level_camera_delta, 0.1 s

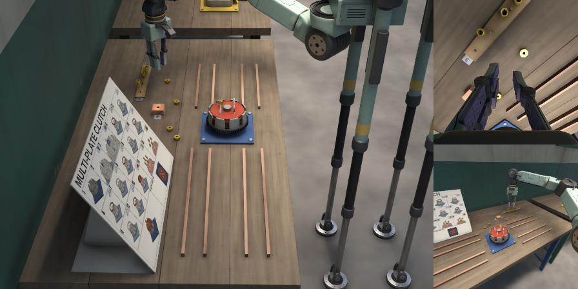R -198 945 1706, 1 100 0, 73 -1 69, 22. Base. Camera 1052, -1 60 80, 100 1 0

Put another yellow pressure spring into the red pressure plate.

R459513543500518501500 B500500500
